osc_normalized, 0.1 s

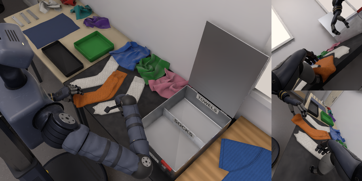R 423 -112 904, 0 0 -100, 36 93 0, 53, tips 15 13 124, 21 81 125, 4 81 125, -12 81 122, -27 82 109. L 326 168 835, 72 -27 -64, -60 23 -77, 47, tips 15 -16 124, 21 -78 126, 4 -76 125, -13 -79 122, -28 -69 109. Base. Camera -26 -738 2062, 41 46 -79, 73 -68 -1

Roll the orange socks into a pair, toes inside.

[0.000, 0.000, 0.000, 0.000, 0.000, 0.000, -0.09, 0.000, 0.000, 0.000, 0.000, 0.000, 0.000, 0.000, 0.000, 0.000, 0.000, 0.000, 0.000, 0.000, 0.000, 0.000, -0.003, 0.002, -0.008, 0.008, 0.020, 0.000, 0.19, 0.000, -0.007, 0.000, 0.000, 0.010, 0.000, 0.000, 0.010, 0.000, 0.000, 0.010, 0.000, 0.000, 0.010, 0.000, 0.000, 0.000, 0.000]
